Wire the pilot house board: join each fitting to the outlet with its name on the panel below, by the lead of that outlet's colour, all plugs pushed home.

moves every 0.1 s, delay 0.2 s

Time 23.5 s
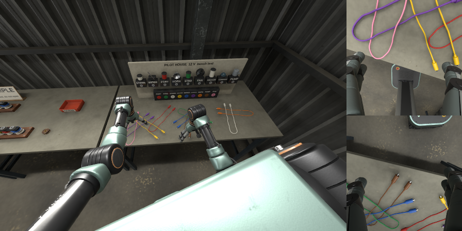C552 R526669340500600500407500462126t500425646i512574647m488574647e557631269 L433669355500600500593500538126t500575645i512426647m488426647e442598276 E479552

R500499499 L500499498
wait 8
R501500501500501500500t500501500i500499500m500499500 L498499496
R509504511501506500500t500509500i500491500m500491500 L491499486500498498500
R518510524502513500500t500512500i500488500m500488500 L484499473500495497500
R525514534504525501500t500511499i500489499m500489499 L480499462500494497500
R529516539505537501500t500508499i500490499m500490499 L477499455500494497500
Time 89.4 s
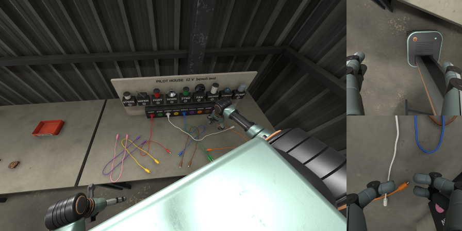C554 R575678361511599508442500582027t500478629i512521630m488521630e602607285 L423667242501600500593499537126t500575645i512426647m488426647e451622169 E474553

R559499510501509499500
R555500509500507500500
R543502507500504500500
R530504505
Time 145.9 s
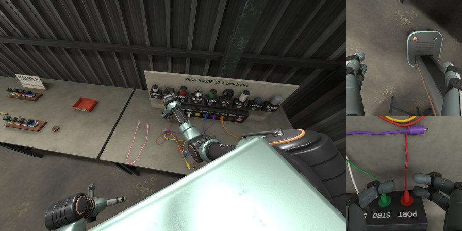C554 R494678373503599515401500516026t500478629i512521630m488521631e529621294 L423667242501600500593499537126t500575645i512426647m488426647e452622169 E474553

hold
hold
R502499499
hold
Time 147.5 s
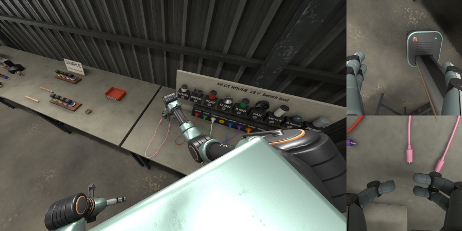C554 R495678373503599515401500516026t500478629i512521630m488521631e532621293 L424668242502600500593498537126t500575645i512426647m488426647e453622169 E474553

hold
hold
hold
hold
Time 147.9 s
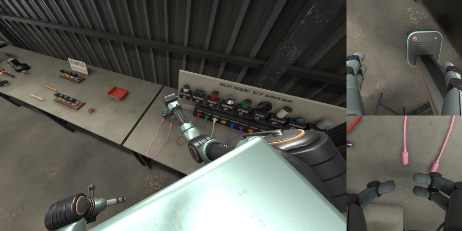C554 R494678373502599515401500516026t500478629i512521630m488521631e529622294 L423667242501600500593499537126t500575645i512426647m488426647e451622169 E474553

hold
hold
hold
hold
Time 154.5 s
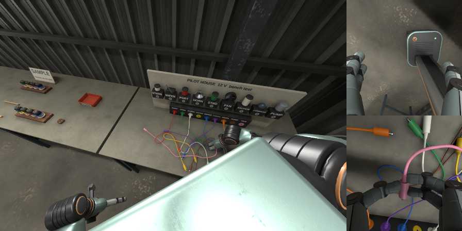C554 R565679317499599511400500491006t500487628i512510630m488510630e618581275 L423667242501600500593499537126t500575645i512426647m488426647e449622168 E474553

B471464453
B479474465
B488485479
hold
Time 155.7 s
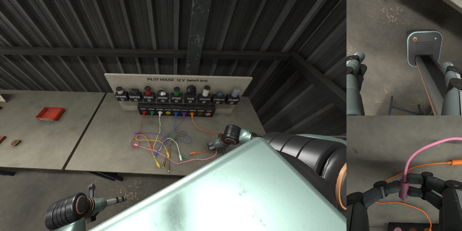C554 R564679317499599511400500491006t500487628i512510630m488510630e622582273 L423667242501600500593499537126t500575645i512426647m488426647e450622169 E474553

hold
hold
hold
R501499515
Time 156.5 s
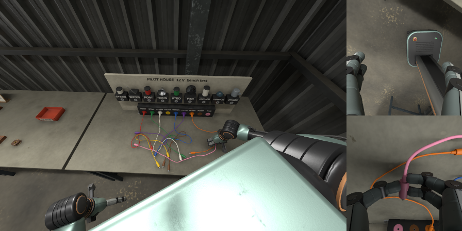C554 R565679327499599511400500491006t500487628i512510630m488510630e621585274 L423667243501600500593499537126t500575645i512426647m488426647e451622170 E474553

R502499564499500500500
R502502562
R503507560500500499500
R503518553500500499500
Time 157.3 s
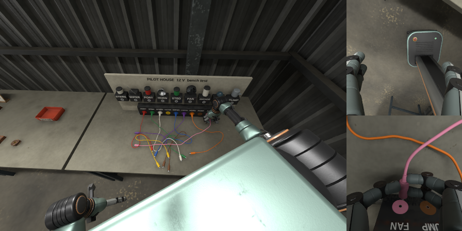C554 R567688374498600508400499491006t500487628i512510630m488510630e589613292 L423667242501600500593499537126t500575645i512426647m488426647e451622169 E474553

R501503502
hold
hold
hold
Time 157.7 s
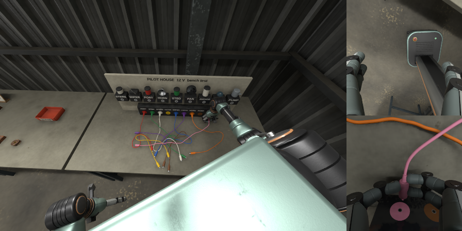C554 R567692378499600508400500491006t500487628i512510630m488510630e582615297 L423667242501600500593499537126t500575645i512426647m488426647e451622169 E474553

R500499499
hold
R501498498
hold
hold
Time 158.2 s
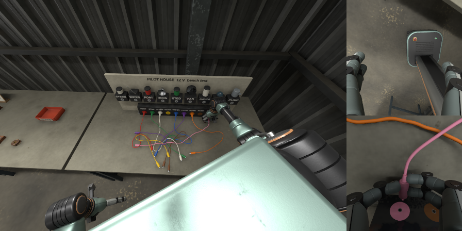C554 R567692378499600508400500491006t500487628i512510630m488510630e582615297 L423667242501600500593499537126t500575645i512426647m488426647e451622169 E474553

hold
R501499507
R503499514500499500500
R502499514
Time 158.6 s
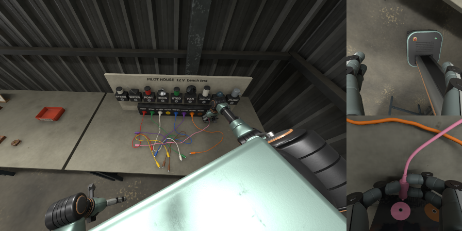C554 R567692378499600508400500491006t500487628i512510630m488510630e582615297 L423667242501600500593499537126t500575645i512426647m488426647e451622169 E474553

R501499510
R500498508
R500498507
R500497507502500500500
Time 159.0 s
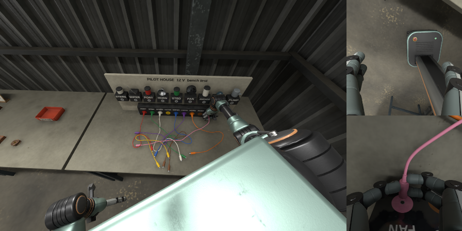C554 R568692384499600508401500490006t500487628i512510630m488510630e578614302 L423667242501600500593499537126t500575645i512426647m488426647e451622169 E474553

R500497507503500500500
R501497509504500500500
R501496511505500500500
R500496512
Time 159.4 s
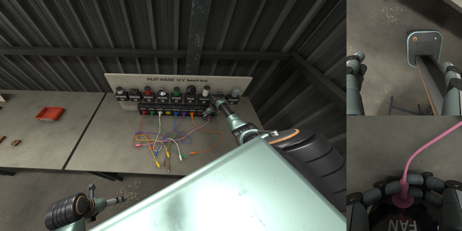C554 R568692387499599510401500490006t500487628i512510630m488510630e576613305 L423667242501600500593499537126t500575645i512426647m488426647e451622170 E474553

R500496511t500523482i500479486m500478486
hold
hold
R500497506
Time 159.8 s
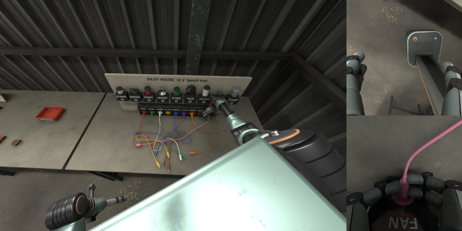C554 R568692389499599512400500490006t500487628i512510630m488510630e576613306 L423667243501600501593499537126t500575645i512426647m488426647e451622170 E474553

R500498503
R500499500
R500499499
R500499499
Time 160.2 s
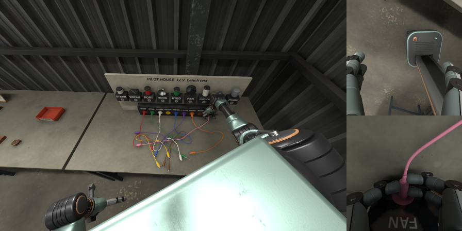C554 R568692388499599513400500490006t500487628i512510630m488510630e577613304 L423667243501600500593499537126t500575645i512426647m488426647e451622170 E474553

hold
R500499499
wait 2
Rt500517489i500486491m500485491
Rt500503496i500500497m500499497
Rt500492501i500510500m500509500
Rt500490502i500511501m500511500
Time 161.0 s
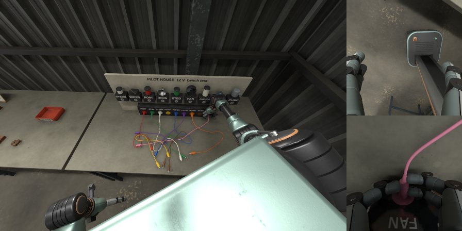C554 R568692387499599514400500490006t500487628i512510630m488510630e577613303 L423667242501600500593499537126t500575645i512426647m488426647e451622169 E474553

Rt500490502i500510501m500510500
Rt500496501i500504501m500505501
Rm500501500
R500497497t500501500
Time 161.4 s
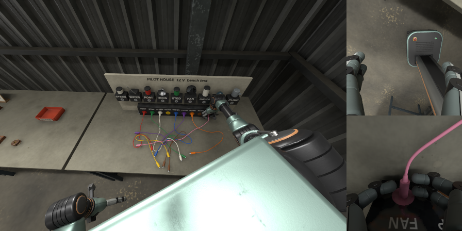C554 R568692387499599514401500490025t500478630i512520630m488520630e577613303 L423667242501600500593499537126t500575645i512426647m488426647e451622169 E474553

R500487492i500499500m500499500
R499477485500502500500
R497472474500512500500
R495473465500523500500
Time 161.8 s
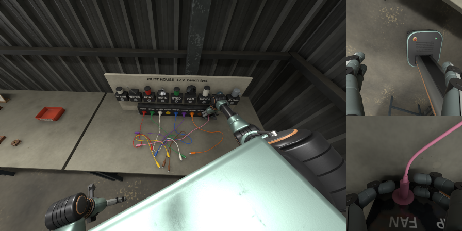C554 R568690386499599514400500490027t500478630i512521631m488522630e580614301 L423667242501600500593499537126t500575645i512426647m488426647e451622169 E474553

R490479462500531501500
R485486462500536501500
R482493463500540500500
R482497465499541500500
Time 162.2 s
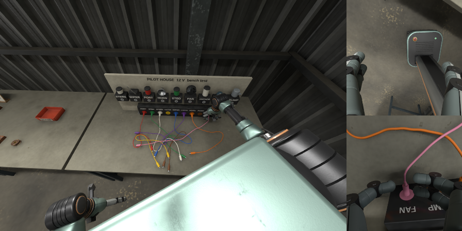C554 R566680374503599514402500519026t500478630i512521631m488521630e591613291 L423667242501600500593499537126t500575645i512426647m488426647e451622169 E474553

R483498466500542500500
R484499466500543500500
R486499467500543500500
R486499469500542500500
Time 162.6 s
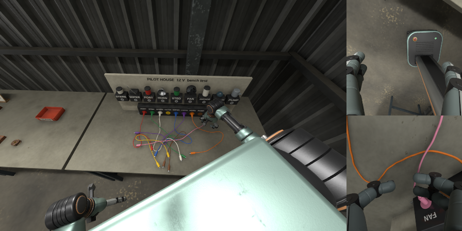C554 R559678358510599510429500571026t500478630i512521631m488521630e591617283 L423667242501600500593499537126t500575645i512426647m488426647e451622169 E474553

R486499470500542500500
R486500471500543500500
R487500471500542500500
R487500470499542500500
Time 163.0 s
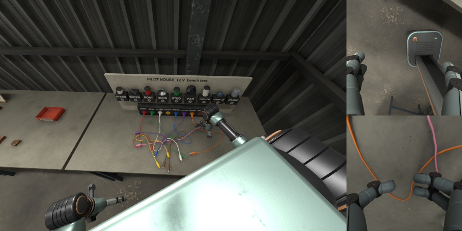C554 R553678345514599503485500599026t500478630i512521631m488521630e587621276 L423667242501600500593499537126t500575645i512426647m488426647e451622169 E474553

R487500471500542500500
R487501471500542500500
R487501470500542500500
R486502469500543500500
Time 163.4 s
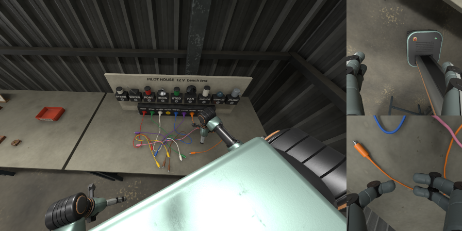C554 R548678332513599494545500589026t500478630i512521631m488521630e583624270 L423667242501600500593499537126t500575645i512426647m488426647e451622169 E474553

R486503468500542500500
R486503466500543500500
R485503465500542501500
R484503463500541501500
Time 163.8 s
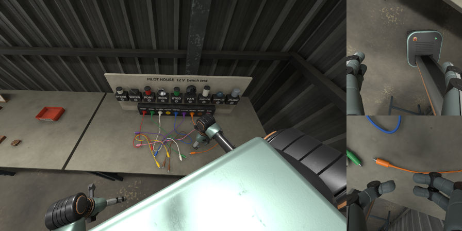C554 R542680319507599487589499547026t500478630i512521631m488521630e582625261 L423667242501600500593499537126t500575645i512426647m488426647e451622169 E474553

R483503460499541500500
R483503461499538500500
R484503465500530500500
R487503471500521500500
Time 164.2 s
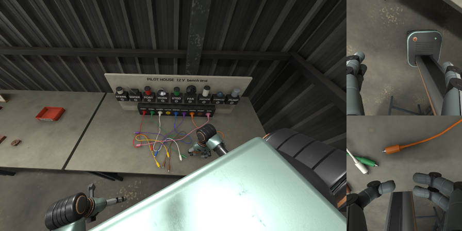C554 R535681303498599485599500487026t500478630i512521631m488521630e580624246 L423667242501600500593499537126t500575645i512426647m488426647e451622169 E474553

R493501484500511500500
hold
hold
R501500501
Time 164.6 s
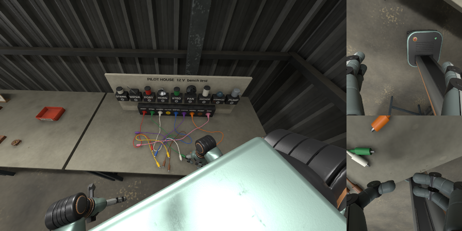C554 R530682292493599487589500455026t500478630i512521631m488521630e573622231 L423667243501600500593499537126t500575645i512426647m488426647e451622170 E474553

hold
hold
B502503505
B507514518
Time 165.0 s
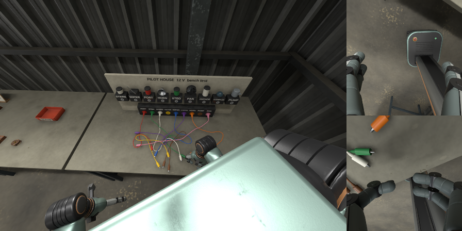C554 R530682292493599487589500455026t500478630i512521631m488521630e573622230 L423667242501600500593499537126t500575645i512426647m488426647e451622169 E474553

B515528536
B521540551
B524547560
B523546558
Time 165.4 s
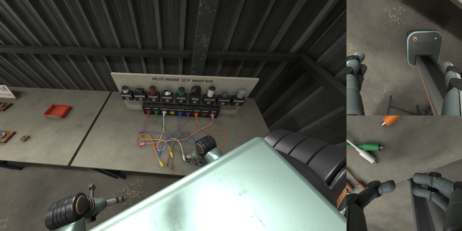C554 R528683292492599487589501455026t500478630i512521631m488521630e569622231 L422667243500600500593499537126t500575645i512426647m488426647e448622170 E474553

B518537547
B512525533
B504510514
hold
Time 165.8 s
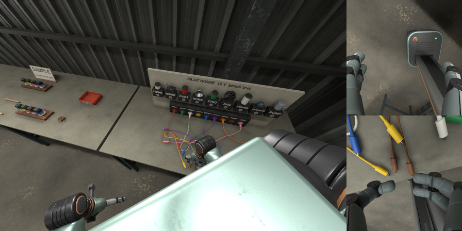C554 R532682291494599487589499455026t500478630i512521631m488521630e577622229 L425668242502600500593498537126t500575645i512426647m488426647e455622169 E474553

hold
hold
hold
hold
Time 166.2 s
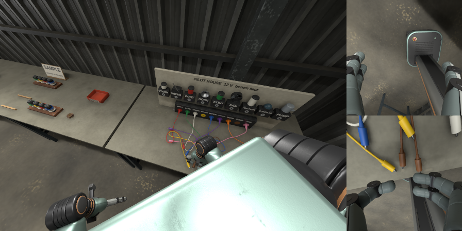C554 R530682292493599487589500455026t500478630i512521631m488521630e572622231 L423667243501600501593499537126t500575645i512426647m488426647e451622170 E474553

hold
hold
hold
hold
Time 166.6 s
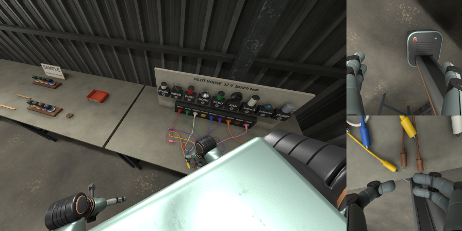C554 R531682292493599487589500455026t500478630i512521631m488521630e574622230 L423667242502600500593498537126t500575645i512426647m488426647e452622170 E474553

R502509504
R502519508
R503527511
R504530510
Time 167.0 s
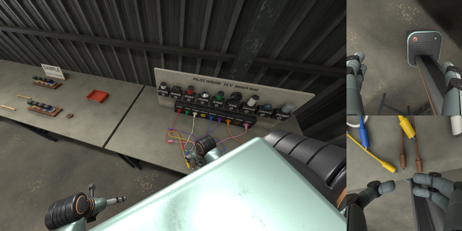C554 R530684292493599487589500455026t500478630i512521631m488521630e573622231 L423667243501600500593499537126t500575645i512426647m488426647e451622170 E474553

R503527506
R501521502
R500514500
R499508500
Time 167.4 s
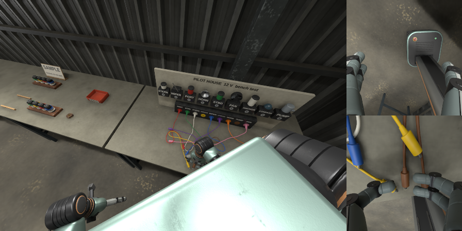C554 R532696296493599486589500455026t500478630i512521631m488521630e574624236 L423667242501600500593499537126t500575645i512426647m488426647e451622169 E474553

Rt500504500i500496500m500497501
Rt500505500i500495500
R502504499i500495500m500498502
Rt500504500i500495500m500498502
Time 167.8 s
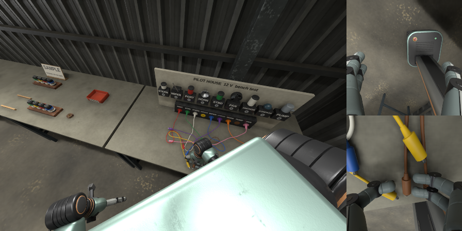C554 R532699297494599487589499455024t500479630i512520631m488518628e572625237 L423667243501600500593499537126t500575645i512426647m488426647e452622170 E474553

Ri500495500m500498502
Rt500503500i500495500m500498502
Rt500504500i500494500m500497502
Ri500494500
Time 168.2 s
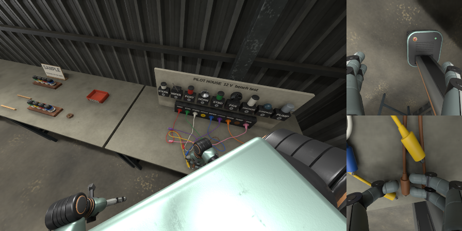C554 R532699297494599486589499455015t500484630i512515631m488516629e572625237 L423667243501600500593499537126t500575645i512426647m488426647e451622170 E474553

Rt500499499i500500499m500497501
Rm500496501
hold
hold
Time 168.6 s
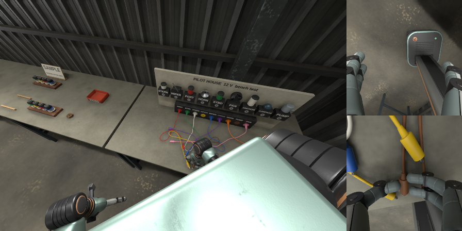C554 R532699297494599486589499455011t500486630i512512632m488515630e572625237 L423667243501600500593499537126t500575645i512426647m488426647e451622170 E474553

Rm500496501
Rm500497501
Rm500497501
Rt500505498i500497499m500499500
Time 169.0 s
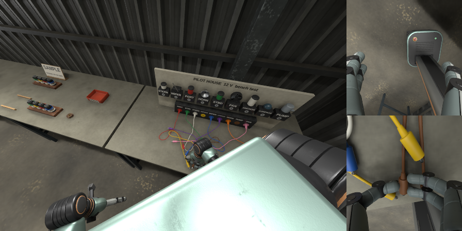C554 R532699297494599486589499455010t500485629i512512630m488511629e572625237 L423667243501600500593499537126t500575645i512426647m488426647e451622170 E474553

Rt500515491i500489494m500492496
Rt500523484i500483489m500486491
R502504500t500525480i500481487m500482489
R502501500i500480487m500484493
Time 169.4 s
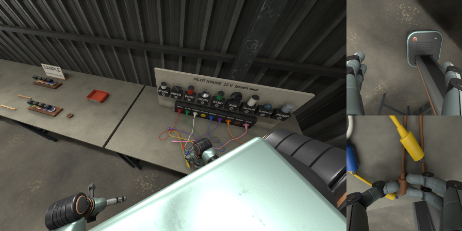C554 R532699297494599486589499455009t500485629i512511630m488510628e572625237 L423667243501600500593499537126t500575645i512426647m488426647e451622170 E474553

R502496499t500522483i500475484m500492498
R501486499t500519486i500473483
R500479499t500517488i500474484m500494500
R500474499t500515490i500476486m500496501
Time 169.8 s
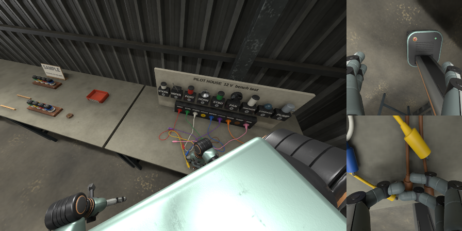C554 R532698296493599487589500455000t500493626i512516633m488499622e573624236 L423667242501600500593499537126t500575645i512426647m488426647e451622169 E474553

R500472499m500496500
R500473500t500517487i500475485m500495498
R500478500t500520483i500474483m500492496
R500487500t500522481i500474482m500490495
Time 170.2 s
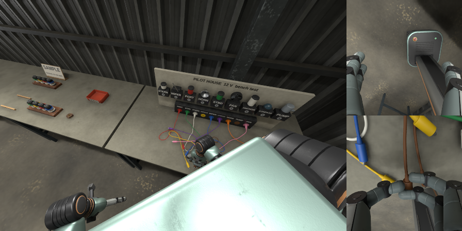C554 R532688296493599487589500455000t500492629i512513633m488498624e576623236 L423667243501600500593499537126t500575645i512426647m488426647e451622170 E474553

Rt500522481i500478485m500489494
hold
Rt500522480i500478485m500488493
hold
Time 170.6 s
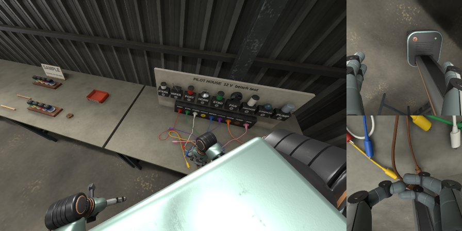C554 R532682296493599487589500455000t500494629i512506630m488498625e577623236 L423667242501600500593499537126t500575645i512426647m488426647e451622170 E474553

Ri500477484
R500500500t500522479
hold
hold
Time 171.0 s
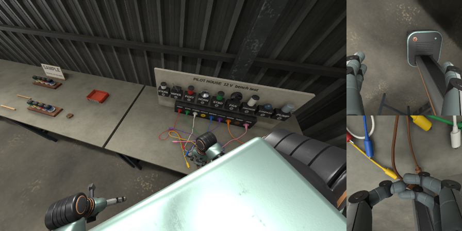C554 R532683296493599487589500455000t500495629i512506631m488498625e577623237 L423667242501600500593499537126t500575645i512426647m488426647e451622170 E474553

R500506502500507500500
R500512503500514500500
R500514504500517500500
R500513504500518500500
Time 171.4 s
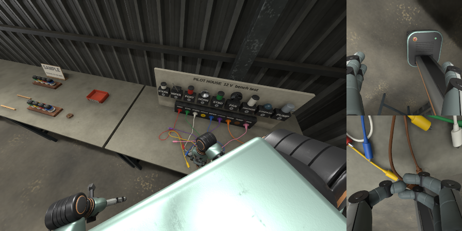C554 R532684297492599487586500449000t500495629i512506631m488498625e577623237 L423667243501600500593499537126t500575645i512426647m488426647e451622170 E474553

R500513504501518500500
R500514503501517500500t500520482i500479486m500490494
R499513502500514500500t500518485i500482488m500492496
R499507501500508500500t500516487i500484490m500494497
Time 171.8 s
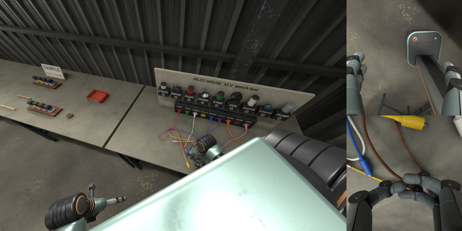C554 R531691299489599490570500428000t500495629i512506631m488498625e578623237 L423667242501600500593499537126t500575645i512426647m488426647e451622170 E474553

Rt500513490i500486492m500496499
Rt500512491i500487493m500497500
R500499500
hold
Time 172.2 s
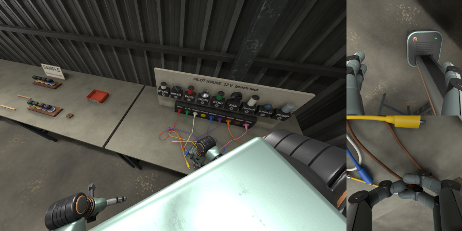C554 R531693299488599491562500422000t500494630i512506631m488498626e578623237 L423667242501600500593499537126t500575645i512426647m488426647e451622170 E474553

R500501500
R500508503500497500500
R501515505500494500500t500512491
R501511504500495500500t500506494i500493495m500503501
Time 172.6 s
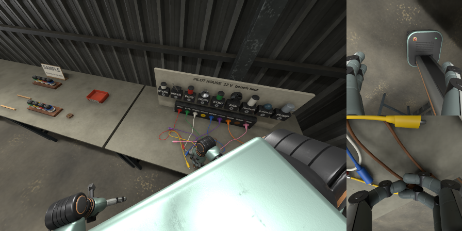C554 R531694300488599491563500422000t500494630i512506632m488498626e578623237 L423667243501600500593499537126t500575645i512426647m488426647e451622170 E474553

Rt500494498i500505498m500514504
R500500500t500485499i500513498m500519504
Rt500483501i500514499m500520505
Rt500489501i500511500m500515502
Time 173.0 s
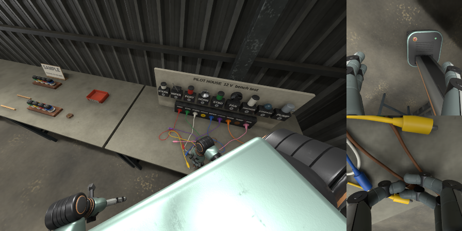C554 R531698301489599490567500426000t500491629i512509631m488503627e576624239 L423667242501600500593499537126t500575645i512426647m488426647e451622169 E474553

Rt500496500i500505500m500511502
Rm500509502
Rm500507502
hold
